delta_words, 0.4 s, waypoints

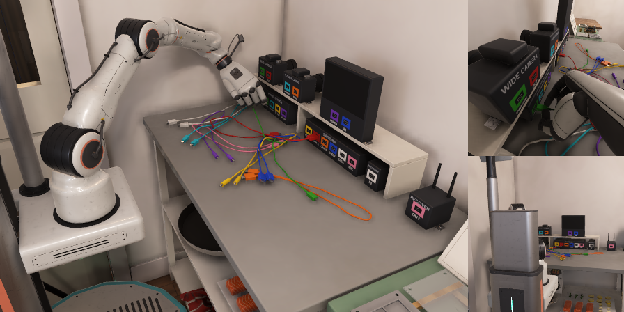R 97 610 1444, 44 85 28, 46 6 -89, 0, tips 23 51 154, 26 80 157, 9 64 89, -14 61 80, -32 60 72. Base. Camera 1504, 0 51 86, 100 1 0

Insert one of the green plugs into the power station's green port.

R right 8 away 5 cw 2t507529483i507472480m500500500r500500500l501500500 B500499500
